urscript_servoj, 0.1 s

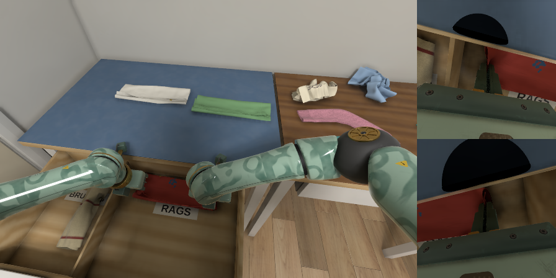R joints 86 3 -115 93 79 -87 133, 449 13 660, 27 -7 -96, -8 -100 5, 3. L joints 45 55 -63 114 64 -83 78, 463 262 663, 27 -4 -96, -5 -100 3, 3. Torso joints 214. Base. Head 5 50. Camera 199 7 1242, 64 6 -77, 9 -100 0
servoj([1.5048, 0.0569, -2.0033, 1.6203, 1.3827, -1.5258, 2.3182]) # right
rq_move(249) # right
servoj([0.7937, 0.9638, -1.1078, 1.9827, 1.1160, -1.4414, 1.3672]) # left
rq_move(248) # left
set_torso([0.214])
set_base([0.000, 0.000, 0.0000])
set_head([0.0883, 0.8742])

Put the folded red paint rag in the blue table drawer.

servoj([1.4988, 0.0535, -2.0057, 1.6119, 1.3789, -1.5238, 2.3162]) # right
rq_move(246) # right
servoj([0.7912, 0.9593, -1.1093, 1.9753, 1.1093, -1.4374, 1.3651]) # left
rq_move(245) # left
set_base([0.000, 0.000, -0.0001])
